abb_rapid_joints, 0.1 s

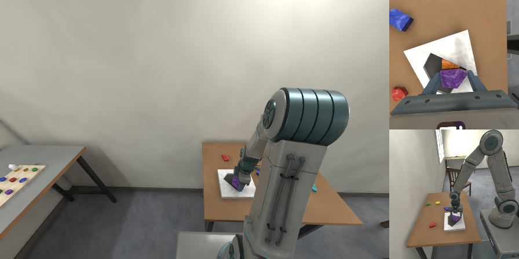R joints 10 18 -4 137 2 25 -95, 388 -80 871, 0 0 -100, -98 19 0, 66. Torso joints 494. Base. Camera 10 152 1519, 79 2 -61, 2 -100 0
MoveAbsJ [10.1,18.0,-3.9,136.7,2.3,25.3,-94.8], vmax, fine, tool0;
g_MoveTo 66.0;
Set_torso [494.4];
Set_base [0.0,0.0,0.0];

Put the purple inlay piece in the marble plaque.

MoveAbsJ [10.2,18.5,-3.8,136.7,2.3,24.7,-94.9], vmax, fine, tool0;
g_MoveTo 61.3;
Set_base [-0.1,0.0,0.0];
